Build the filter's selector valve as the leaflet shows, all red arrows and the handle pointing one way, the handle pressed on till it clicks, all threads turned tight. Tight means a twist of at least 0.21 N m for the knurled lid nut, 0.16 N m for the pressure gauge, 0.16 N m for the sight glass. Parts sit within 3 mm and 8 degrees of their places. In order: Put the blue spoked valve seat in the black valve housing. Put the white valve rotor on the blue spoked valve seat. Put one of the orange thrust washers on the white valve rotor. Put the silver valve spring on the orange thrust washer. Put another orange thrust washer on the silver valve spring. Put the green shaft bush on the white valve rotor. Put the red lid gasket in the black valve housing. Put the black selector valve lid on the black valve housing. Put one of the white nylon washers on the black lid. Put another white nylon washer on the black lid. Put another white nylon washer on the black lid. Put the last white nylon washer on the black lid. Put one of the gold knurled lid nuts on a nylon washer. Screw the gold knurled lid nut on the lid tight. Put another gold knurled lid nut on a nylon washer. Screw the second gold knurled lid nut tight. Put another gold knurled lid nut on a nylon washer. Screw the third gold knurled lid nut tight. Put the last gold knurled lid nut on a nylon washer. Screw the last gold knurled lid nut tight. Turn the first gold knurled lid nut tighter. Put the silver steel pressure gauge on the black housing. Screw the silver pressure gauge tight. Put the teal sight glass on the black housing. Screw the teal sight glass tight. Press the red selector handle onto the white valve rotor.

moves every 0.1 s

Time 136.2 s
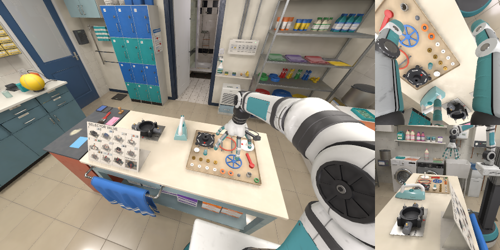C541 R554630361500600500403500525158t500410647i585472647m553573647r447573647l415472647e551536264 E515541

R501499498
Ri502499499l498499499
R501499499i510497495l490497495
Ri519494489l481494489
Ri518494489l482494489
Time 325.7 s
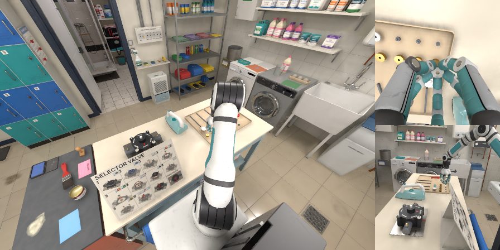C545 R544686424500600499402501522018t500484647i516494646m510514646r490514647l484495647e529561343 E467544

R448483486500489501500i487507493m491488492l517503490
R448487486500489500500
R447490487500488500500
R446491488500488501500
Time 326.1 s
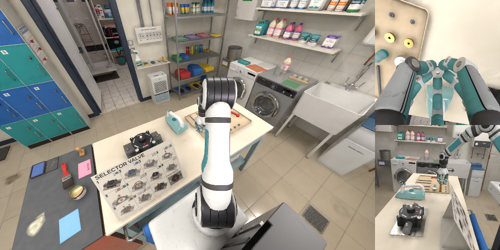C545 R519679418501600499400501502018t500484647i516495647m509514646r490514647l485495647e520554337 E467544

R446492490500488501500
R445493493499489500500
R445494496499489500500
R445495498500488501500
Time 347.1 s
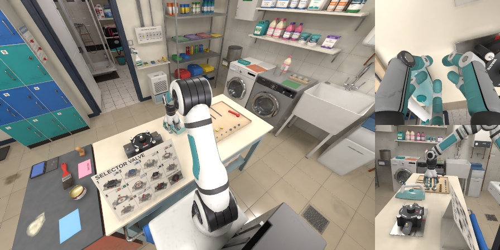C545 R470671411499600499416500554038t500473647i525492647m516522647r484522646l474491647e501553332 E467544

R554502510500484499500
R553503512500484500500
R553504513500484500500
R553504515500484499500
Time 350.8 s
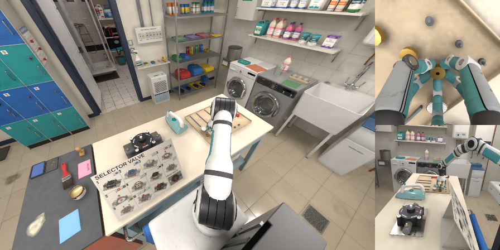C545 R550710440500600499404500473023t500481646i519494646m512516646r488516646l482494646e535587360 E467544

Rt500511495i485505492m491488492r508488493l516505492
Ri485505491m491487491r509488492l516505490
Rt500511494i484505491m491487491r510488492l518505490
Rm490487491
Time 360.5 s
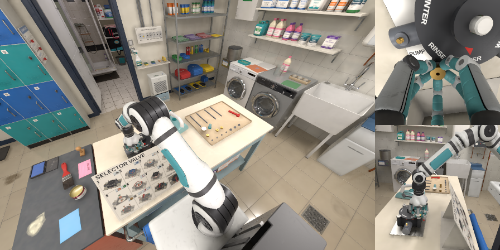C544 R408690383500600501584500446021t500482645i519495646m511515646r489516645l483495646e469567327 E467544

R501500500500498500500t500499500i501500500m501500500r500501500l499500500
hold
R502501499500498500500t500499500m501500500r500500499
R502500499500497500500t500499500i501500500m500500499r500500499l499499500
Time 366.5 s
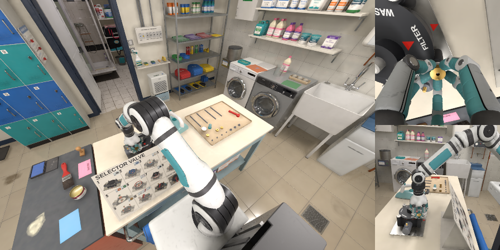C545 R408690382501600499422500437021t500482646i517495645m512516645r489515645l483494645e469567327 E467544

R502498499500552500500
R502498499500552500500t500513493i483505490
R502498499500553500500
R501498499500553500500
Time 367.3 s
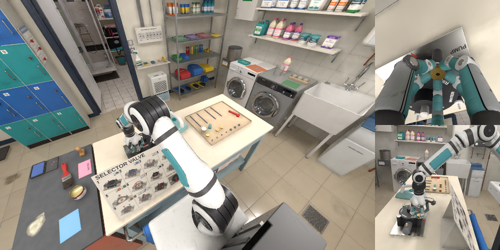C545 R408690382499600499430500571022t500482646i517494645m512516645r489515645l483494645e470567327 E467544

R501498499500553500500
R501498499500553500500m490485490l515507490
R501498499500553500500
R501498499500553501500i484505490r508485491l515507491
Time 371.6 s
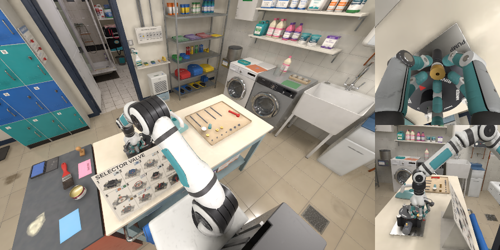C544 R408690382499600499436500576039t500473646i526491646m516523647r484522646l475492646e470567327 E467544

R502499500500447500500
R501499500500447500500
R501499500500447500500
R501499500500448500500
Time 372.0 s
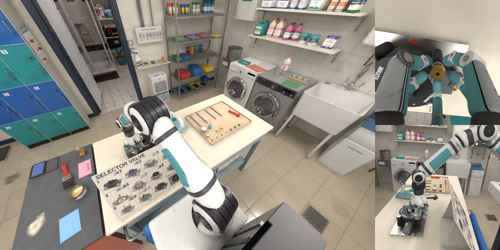C544 R408690382500600499400500508039t500473646i526491646m516523647r484522646l475492646e469567327 E467544

R501499500500448500500
R501499500500447500500
R501499500500447500500
R501499500500448500500
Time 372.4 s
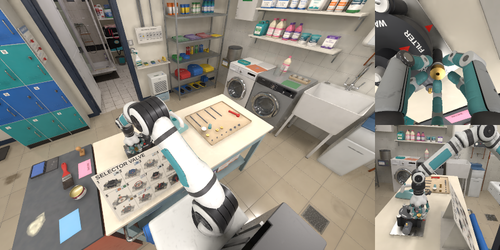C544 R408690382501600499424500436039t500473646i526491646m516523647r484522646l475492646e469567327 E467544

R501499499500448500500
R501498499500447500500
R501498500500447500500
R501499500500448500500
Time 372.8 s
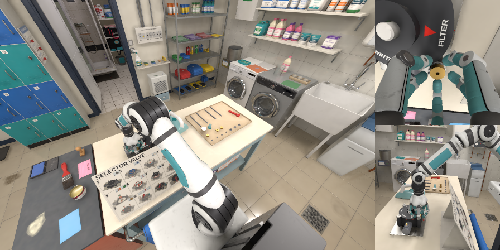C544 R408689382502600500491500400039t500473646i526491646m516523647r484522646l475492646e469567327 E467544

R501499499500448500500
R501499499500447501500
R501499500500459501500
R502499500500480500500
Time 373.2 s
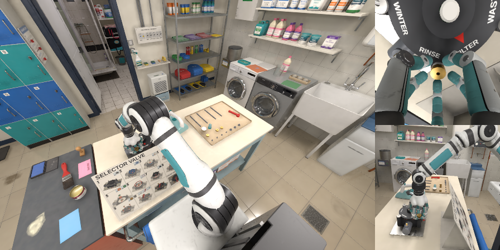C544 R408690382501600501559500419039t500473646i526491646m516523647r484522646l475492646e469567327 E467544

hold
hold
Rt500501500m499498500r501499500l500500501
Rt500505500i496501501m497496500r503496500l503501501
Rm497496500l504501500
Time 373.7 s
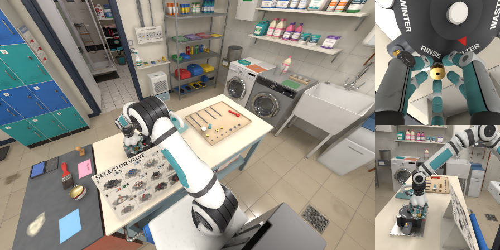C544 R408690382501600501562500422034t500475646i525492647m515521647r485520647l475492647e469567327 E467544

R501499500500501500500t500505500m497496500r503496500l505502500
R501499500500502500500t500505500i494502500m497495500r503496500l505502500
R501499500500503500500t500502500i497501499m499498500r501499500l503501500
R502499499500504500500t500506497i489504495m494492495r506492495l509503495
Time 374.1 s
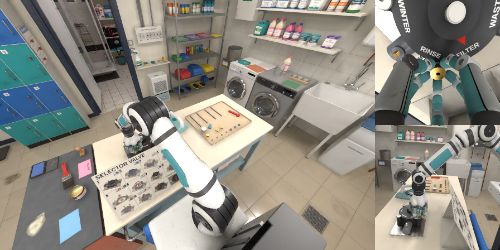C544 R408690382501600501560500420025t500480646i520493647m513517647r487517647l480494647e469567327 E467544

R502499500500509500500t500509494i485505491m491487491r510487491l514505491
R501498500500526501500t500509495l513504492
R501498500500543501500t500511494i483507490m489486490r511485490l516504491
R502497500500551500500t500512494i482508489m488485489r511484489l517504490
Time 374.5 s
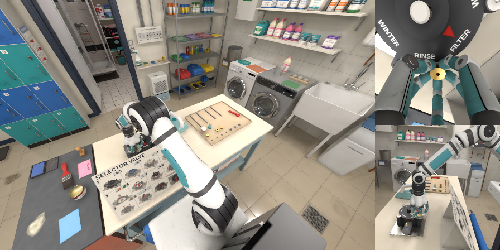C545 R408690382501600500518500402021t500482645i518493645m512515645r489515645l482495645e469567327 E467544

R502497500500552500500t500514492i479509486m485482486r514481486l521505487
R502498500500553500500t500516490i477510484m484480484r516480484l523506485
R502497499500553500500t500516490i476510483r516480483
R502497499500553500500i477510484r516480484
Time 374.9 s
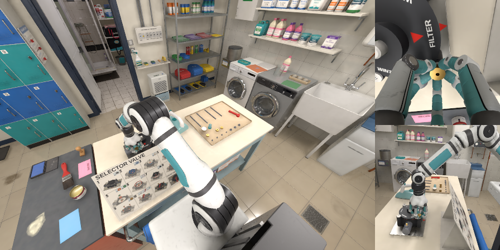C545 R408690382501600499444500417020t500482645i517493645m511514645r488515645l483495645e469567327 E467544

R502497499500552500500m485481484
R502497499500552500500
R502497499500553500500
R502497499500553500500
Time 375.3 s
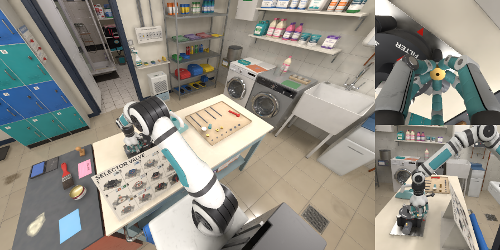C545 R408690382500600499402500481020t500482645i517493645m511515645r488515645l483495645e470567327 E467544

R502497499500553500500
R502497499500553500500
R501497499500552500500i478511484m485480484l523505485
R501497499500552500500
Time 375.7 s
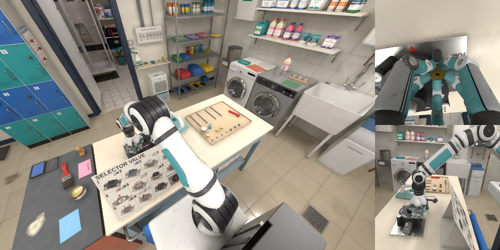C545 R408690382500600499417500556020t500482645i517493645m511515645r488514645l483495645e470567327 E467544

R501497499500553500500
R501497499500553500500
R501497499500553500500
R501497499500553500500
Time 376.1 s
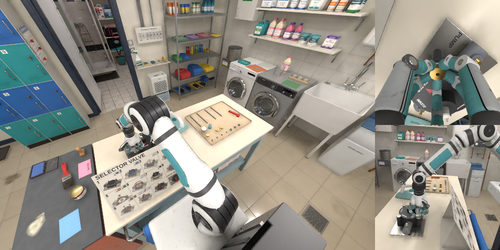C545 R408690382499600500481500598020t500482645i517493645m511515645r488515645l483495645e470567327 E467544

R501497499500552501500i477512484r517480483l523504485
R501497499500552501500
R501497499500553500500
R501497499500553500500
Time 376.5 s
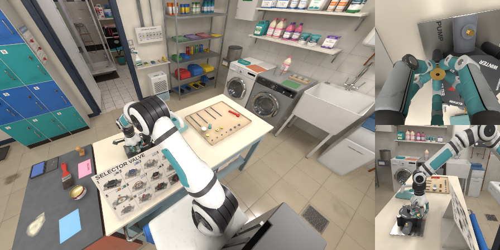C545 R408690382499600500547500588020t500482645i517494645m511515645r488515645l483494645e470566326 E467544

R501497499500553500500
R501497499500553500500
R501497499500552500500
R501497500500552501500
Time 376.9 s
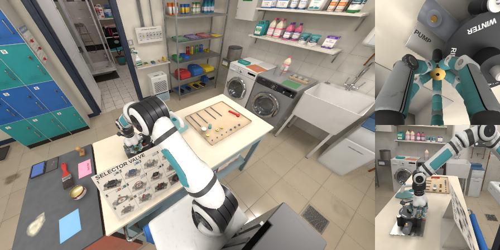C545 R408690382500600501598500520020t500482645i517494645m511515645r488514645l483494645e470566326 E467544

R501497500500553501500
R501497500500553500500
R501497500500549500500
R501497500501531500500
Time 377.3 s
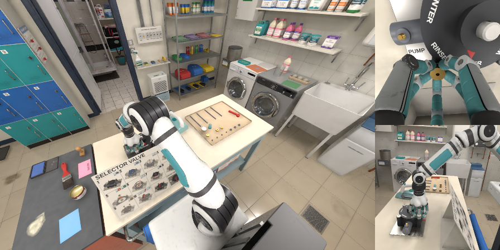C545 R408690382500600501587500450020t500482645i517494645m511515645r488514645l483494645e469567327 E467544

hold
R501497499500502500500t500513492i480511486m487483487r516483486l520503488
Rt500510495i485510490m490486491r514487490l515501492
Rt500511494i483510489m489485490r514486489l517502491
Rt500512493i482510487m488484488r515485487l518502490
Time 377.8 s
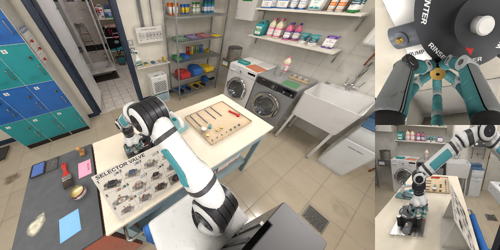C545 R408690382501600501584500446021t500482645i518494645m511515646r489515646l483494645e469567326 E467544

R501497500
Rt500506497i490506495m494491495r508492495l509501496
Rt500499500i500500501m500500501r500500501l500500501
R501497500500499501500i501500500m500501500r500501500l499500500
Rm500500499r500500499
R501499500500499500500t500499500i500500499m500500499r500500499l499499499
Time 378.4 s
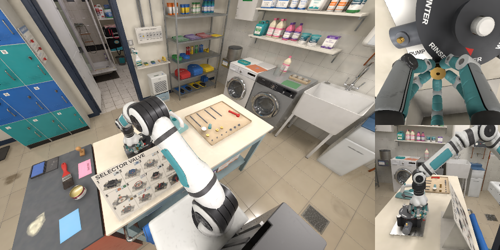C544 R408690382500600501585500447025t500481645i519493646m512517646r487517646l481494646e469567327 E467544

R502499499500498500500i501500499r500500499
R502499499500496500500t500495500i505498499m503503499r498504499l495498499
R502499500500495500500t500494501i507498500m504505500r497505500l495498501
R501499500500484500500l495499501
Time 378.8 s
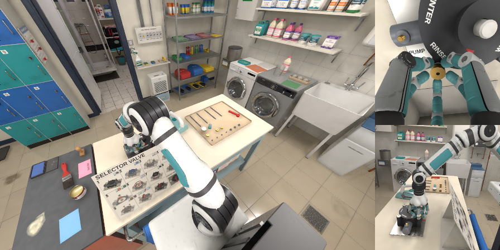C544 R408690382500600501589500454033t500476646i524492645m515520646r485520646l477492645e469567327 E467544

R501499499500465500500t500497501r498503501l496499502
R502499499500452500500t500498501i501500501
R502499499500447500500
R502499500500447500500
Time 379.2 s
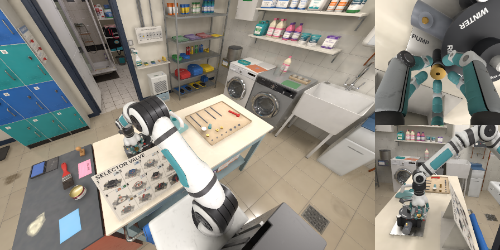C544 R408690382500600501598500522038t500473647i526491646m516522646r484522646l474492647e469566327 E467544

R501499500500447500500
R501499499500447500500
R502499499500447500500
R502498499500447500500
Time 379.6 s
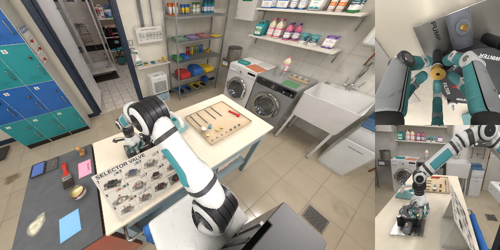C544 R408690382499600501553500585038t500473647i526491646m516522646r484522646l474492647e470566327 E467544

R502498500500447500500
R502499500499447500500
R502499500499448500500
R501499500500448500500
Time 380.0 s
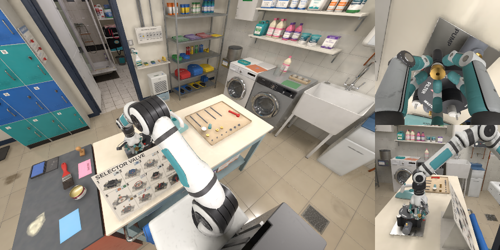C545 R408690382499600499478500598038t500473647i526491646m516522646r484522646l474492647e470566327 E467544

R502499500500447500500
R502499500500447500500
R502499500500447500500
R502499500500447500500
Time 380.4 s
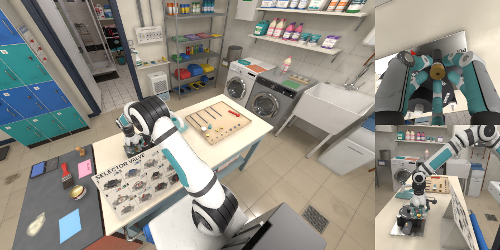C544 R408690382500600499415500553038t500473647i526491646m516522646r484522646l474492647e470567327 E467544

R501499500500447500500
R501499500500447500500
R501499500500447500500
R501499500500447500500
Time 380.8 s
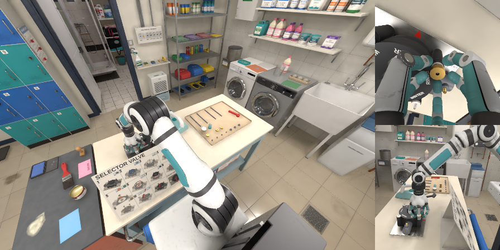C544 R408690382501600499403500477038t500473647i526491646m516522646r484522646l474492647e469567327 E467544

R501499500500447500500
R501499500500447500500
R501498500500447500500
R501498499500448500500
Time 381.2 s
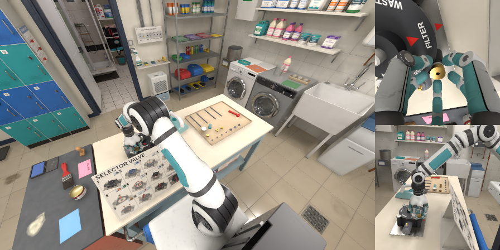C544 R408690382501600500448500415038t500473647i526491646m516522646r484522646l474492647e469567327 E467544

R501499499500448500500
R501499500500447500500
R501499500500447500500
R501499500500447500500
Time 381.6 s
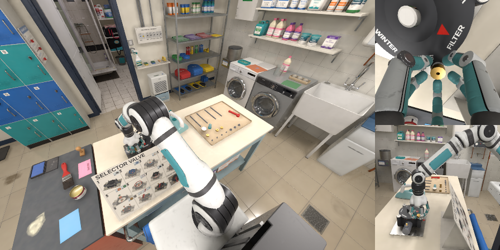C544 R408690382502600500523500403038t500473647i526491646m516522646r484522646l474492647e469567327 E467544

R502499499500452500500
R502499499500471501500
R501499500500490501500
hold
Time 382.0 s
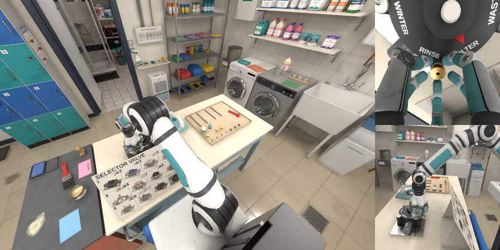C544 R408690382501600501556500417038t500473647i526491646m516522646r484522646l474492647e469567327 E467544

hold
Rt500503500i498501500m499499500r501499500l502501500
Rt500505500i496502500m497496500r503497500l505502500
R502498499500501500500t500506500i496502500
Rt500505500i495502500m497496500r503496500l505502500
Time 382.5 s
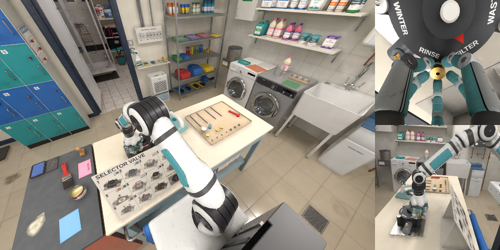C544 R408690382501600501555500417030t500478647i523493647m514519647r486520646l478493647e469567327 E467544

R501499500500502500500t500504500i495501500m497496500r502496500l505501500
R501499500500503500500i495501500m497496500r502496500
R501499499500504500500t500504498i495501498m497496498r502496498l505502498
R502499499500509500500t500508495i490503494m493491493r506491494l511504493
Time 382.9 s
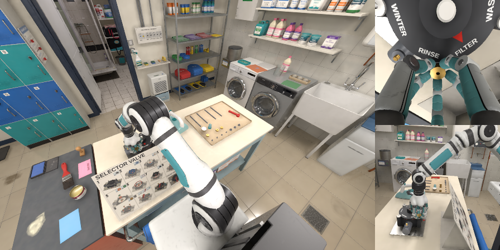C544 R408690382501600501551500414024t500480647i519493647m513517647r488516646l482494647e469567327 E467544

R502499500500526500500t500510494i488504492m491489492r507490493l513504492
R502499500500543500500t500508495i491504494m493492494r505493495l510503494
R502498500500551500500t500510495i489505493m492489493r507490494l512504493
R502498500500553500500t500514493i483506490m488484489r510486490l518506489
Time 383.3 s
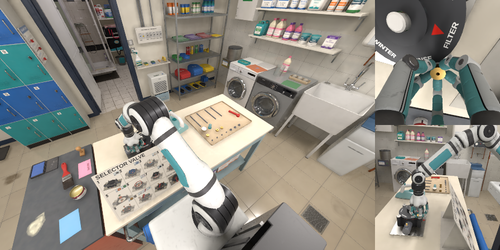C545 R408690382501600500490500400022t500481646i518494645m512516646r489516645l483494646e469567327 E467544

R502498499500553500500t500515491i482506488m488483487r511484488l519507487
R502498499500553500500
R502498499500553500500t500514492i483506489m489483488r510485489l518506488
R502498499500553500500t500515492i482506489m488482488r511484489l519507488
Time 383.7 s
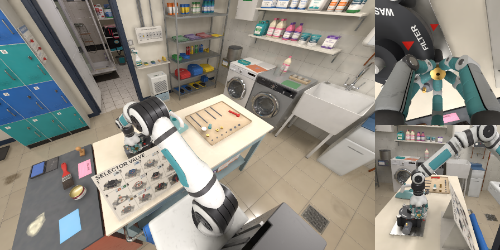C545 R408690382501600499423500437021t500482645i517494645m511516645r489515645l484494645e469567327 E467544

R502498499500553500500t500516491i481506488m488481487r512483488l520507487
R502498499500553500500
R502498499500553500500r511484488
R501498498500553500500l519507487
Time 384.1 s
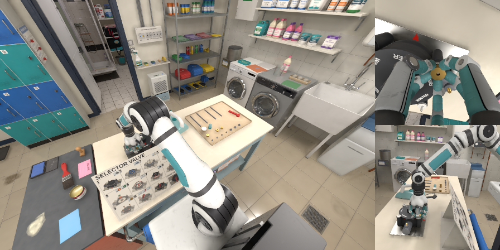C545 R408690382501600499400501500021t500482645i517494645m511516645r489515645l484494645e469567327 E467544

R501498498500553500500
R501498499500553501500
R501498499500553501500
R501498499500553500500t500515491i482506489m489481487r511484489l518507488
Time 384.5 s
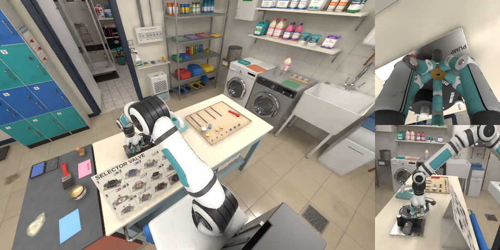C545 R408690382499600499437500578021t500482645i517494645m511516645r489515645l484494645e470567327 E467544

R501498499500553500500
R500498499500553500500
R500498499500553500500
R500498499500553500500
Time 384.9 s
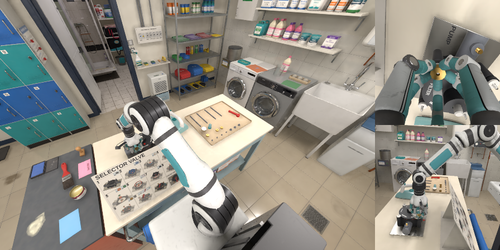C545 R408690382499600500511501599021t500482645i517494645m512516645r489515645l483494645e469567327 E467544

R500498499501553500500
R500498500501553500500
R500498500500553501500
R501498500500553501500
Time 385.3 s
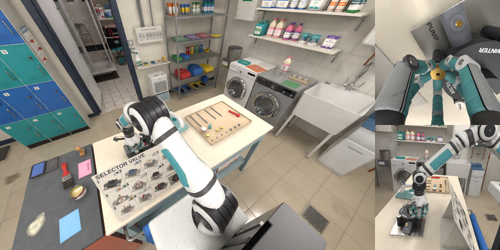C544 R408690382500600500571500570021t500482645i517494645m512516645r489515645l484495645e469567327 E467544

R501498500500553501500
R501498500500553500500
R501497500500553500500t500516491i481506488m488480486r510483488l519507488
R501497500500553500500
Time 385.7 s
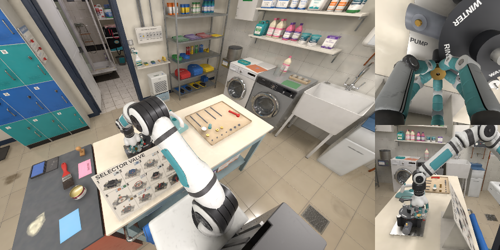C545 R408690382500600501599500489021t500482645i517494645m512516645r489515645l484495645e469567327 E467544

R501498500501552500500
R501498500501539500500
R501497500500518500500
hold
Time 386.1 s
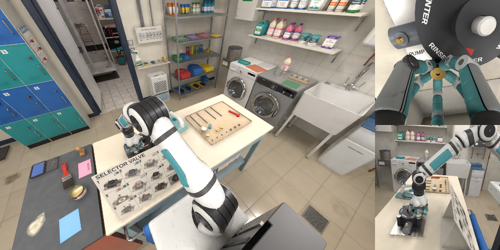C545 R408690382501600501585500447021t500482645i517494645m512516645r489515645l484494645e469567327 E467544

hold
Rt500511494i487504493m492486491r507488493l513505493
Rt500503498i496501498m497496498r502496498l504501498
Rt500499500i501500500m500501500r500501500l499500500
hold
Rt500499500m500500499r500500499
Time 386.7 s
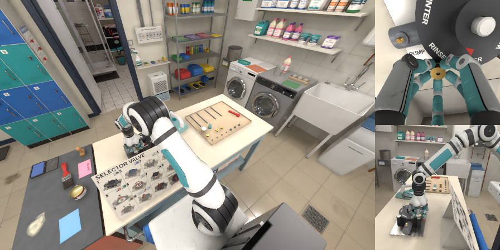C544 R408690382501600501585500447026t500480646i519494645m513518646r488517645l482494646e469567327 E467544

Ri500500499m500500499r500500499l500500499
Rt500497499i503499499m502502499r498502499l497499499
Rt500494500i506498500m504504500r496505500l493498500
Ri507498501m504505501r495505501l493498501
Rt500495501i504499502m502503501r497504502
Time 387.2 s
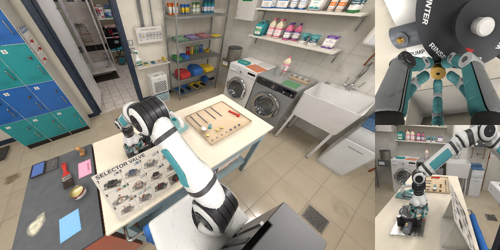C544 R408690382501600501585500447035t500475646i524492645m516521646r485521645l477492645e469567327 E467544

Rr499501501
Ri501500501r500500501
hold
hold
R502489500m499499500
